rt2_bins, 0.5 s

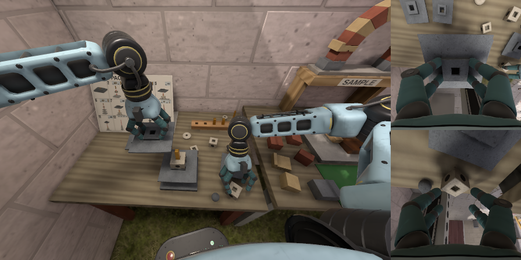R 265 -206 767, -47 4 -88, -9 -100 0, 52, tips 19 -34 131, 19 34 131, -19 34 131, -19 -34 131. L 428 48 947, 1 0 -100, -22 -98 0, 44, tips 19 29 130, 19 -31 131, -19 -31 131, -19 29 131. Base. Camera 132 -19 1252, 66 -16 -74, -23 -97 0

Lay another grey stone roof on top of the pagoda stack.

0 128 127 128 128 128 128 137 128 128 128 128 128 128 128 128 128 128 128 128 105 91 111 128 128 123 190 128 128 128 128 128 128 128 128 128 128 128 128 128 128 128
